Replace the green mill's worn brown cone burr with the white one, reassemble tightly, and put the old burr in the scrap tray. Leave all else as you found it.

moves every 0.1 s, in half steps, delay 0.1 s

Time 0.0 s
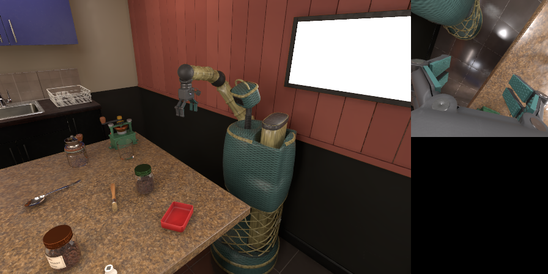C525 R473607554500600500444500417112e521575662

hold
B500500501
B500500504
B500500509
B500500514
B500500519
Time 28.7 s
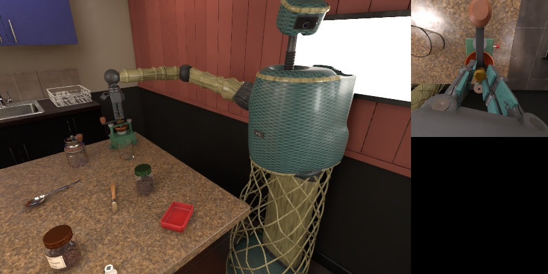C525 R365615572500600501440499580024e469560635

R503498497497398500500
R504498499497398500500
R504498499499398498500
R504498499500398500500
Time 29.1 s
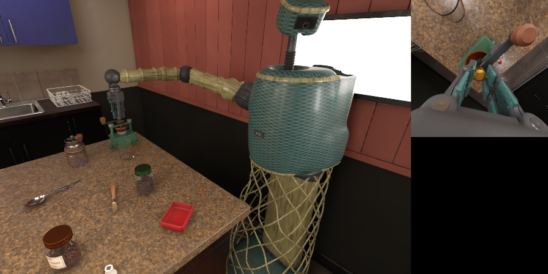C525 R365615572500600500401500517024e469561635

R504498499500398500500
R504498499500398500500
R504498499500398500500
R504498499500398500500
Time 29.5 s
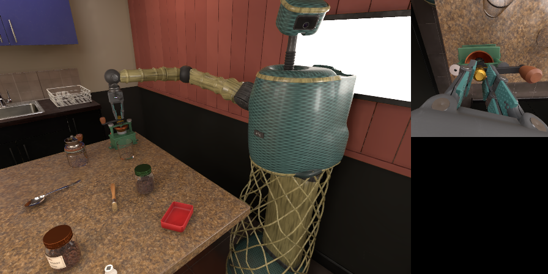C525 R366615572500600500417500444024e469561635

R503498497500398500500
R503498497500398500500
R502498499500398500500
R503498500500398500500
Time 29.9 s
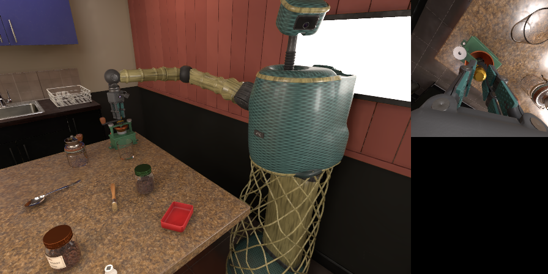C525 R366615572500600500479500402024e469561635

R503498500500398500500
R502498499500414500500
R502498499500452500500
hold
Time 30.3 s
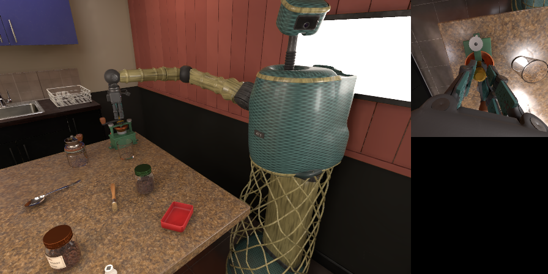C525 R366614572500600500536500407024e469561635

hold
R503498497500498500510
R503498497500502500508
R503500497500536500500
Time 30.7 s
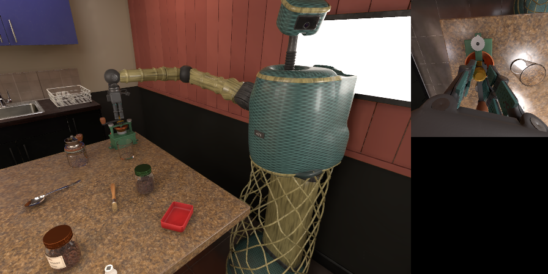C525 R366614572500600500537500407033e469561635

R503502497500574500500
R503502497500594500500
R503500497500600500500
R503500497500602500500e498512501
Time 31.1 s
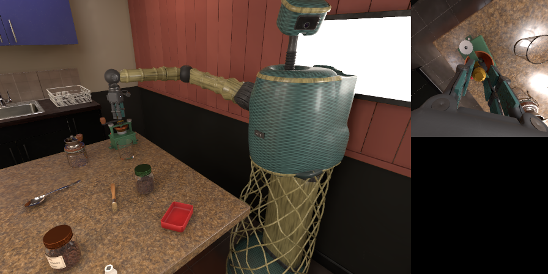C525 R366614572500600500475500403032e469561635

R502500499500602500500
R502502499500602500500
R502500499500602500500
R503500497500602500500
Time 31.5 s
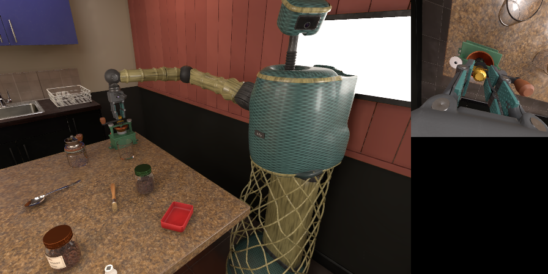C525 R366614572500600500415500448032e469562635

R503500497500602500500
R502500496500602500500
R500502497499602498500
R502502499499602498500
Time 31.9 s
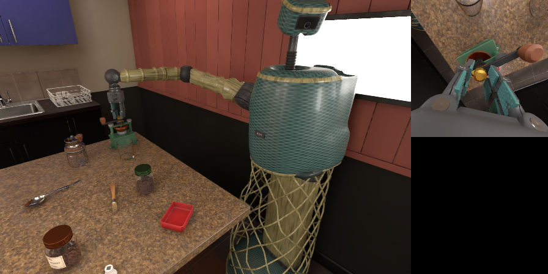C525 R366614572500600500402500521032e469561635

R502500499500602500500
R502500499502602499500
R503500497502602499500
R503500497500602500500
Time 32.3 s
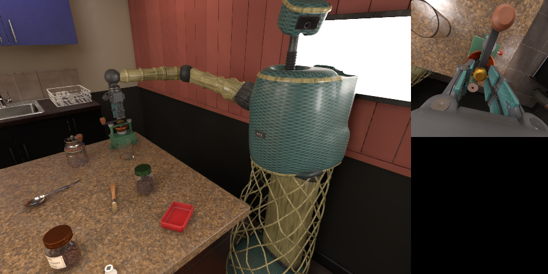C525 R366614572500600500444500583032e469560635

R502500499500602500500
R502500499500602500500
R502500499500602500500
R503500497500602500500
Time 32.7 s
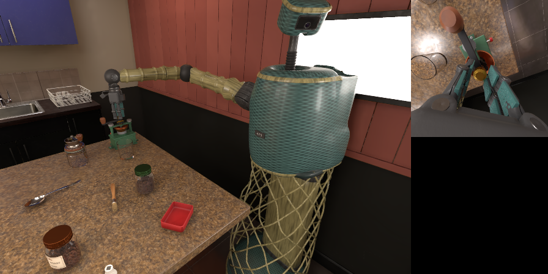C525 R366614572500600500516500599032e469560635

R503500497502602499500
R502500499502602499500e496510498
R502500499500596500468
R502502499500562500500
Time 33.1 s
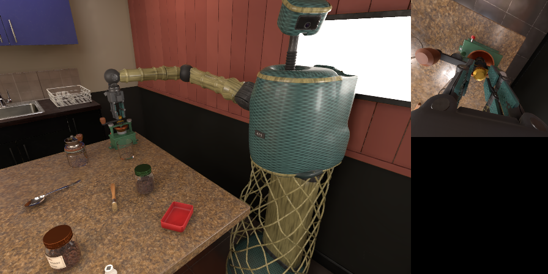C525 R366614572500600500579500561032e469561635

R502500496500518500500
R502500496500466500500
R502500496500426500500
R503500497500406500500
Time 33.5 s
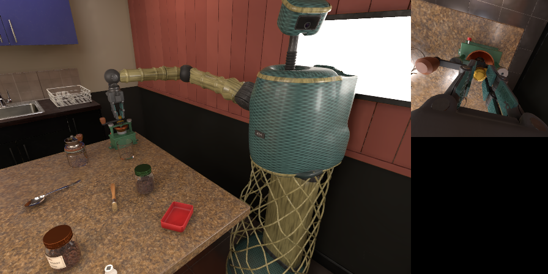C525 R366614572500600500567500574024e469560635

R503500497500400500500
R503500497500398500500
R503500495500396500500
R503500495498398501500
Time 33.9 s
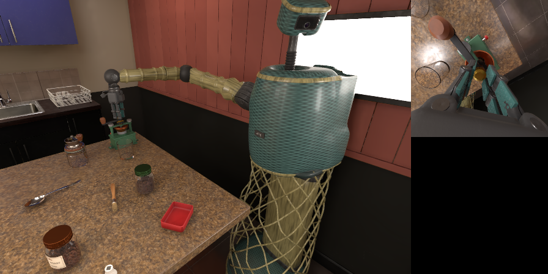C525 R366614572500600500498500600024e469560635

R503500495498398501500
R505500496498398501500
R505500496498398501500
R505500496498398501500
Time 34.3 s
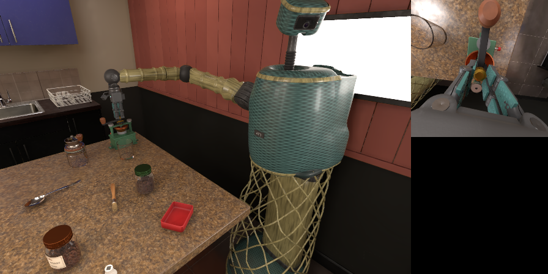C525 R366614572500600501430500571024e469560635

R505500496498398501500
R505500496498398501500
R505500496500398500500
R505500496500398500500
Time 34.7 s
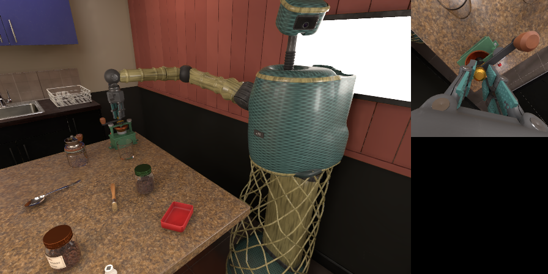C525 R365614572500600501400500503024e469561635

R505500496500398500500
R505500496500398500500
R505500496500398500500
R505500496500398500500
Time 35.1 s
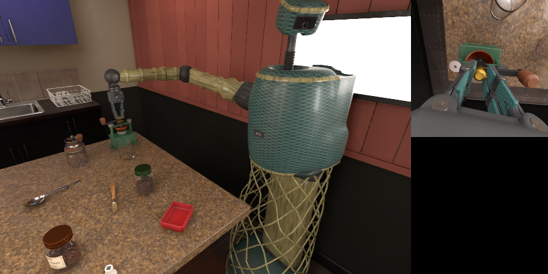C525 R365614572500600501425500433024e469561635

R505500496500398500500
R506500498500398500500
R506500498500398500500
R504500499500398500500e500516503
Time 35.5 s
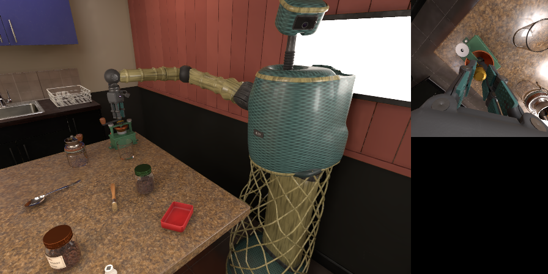C525 R365614572500600501492500400024e469561635

R503500497499404498500
R503500497499440498500
R503500497500478500500
hold
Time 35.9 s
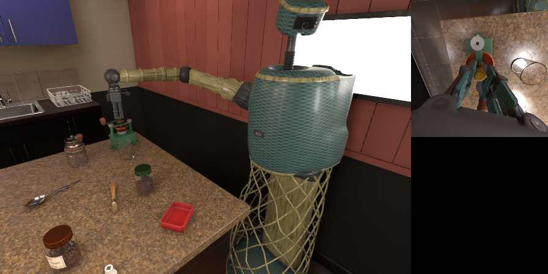C525 R365614572500600500537501407024e469562635

R504500499
R504500499499500498510
R504500499499498498508
R503500497500504500500
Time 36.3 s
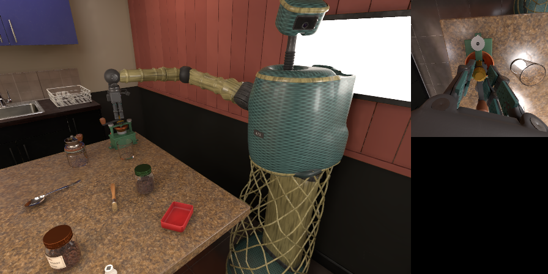C525 R366614573500600500538500408032e469562635

R502500496500538500500
R502500496500574500500
R502502499500594500500
R502502499500600500500
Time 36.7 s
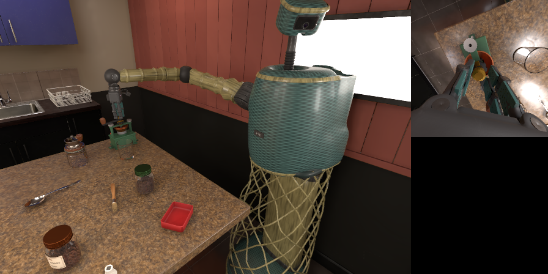C525 R366614572500600500493500400032e469562635

R502502499500602500500
R502500499500602500500
R502500499500602500500
R502500499500602500500
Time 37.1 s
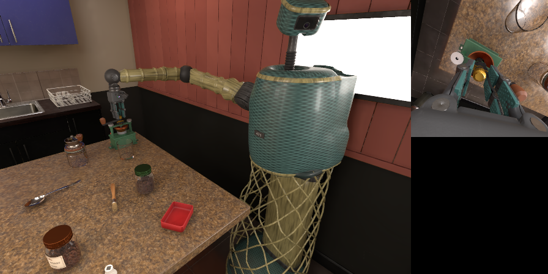C525 R366614572500600500426500433032e469561635

R502502499499602498500
R502502499499602498500
R502502499500602500500
R502500499500602500500
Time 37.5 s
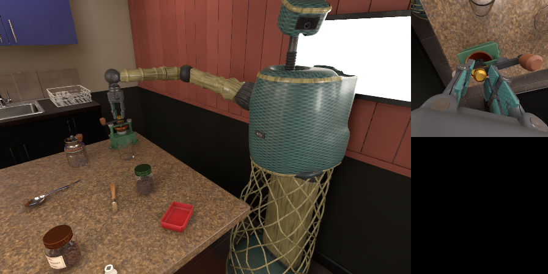C525 R366614572500600500400500503032e469561635

R502502499500600500500
R502502499502600499500e496508498
R502502499502602499500
R502502499500602500500
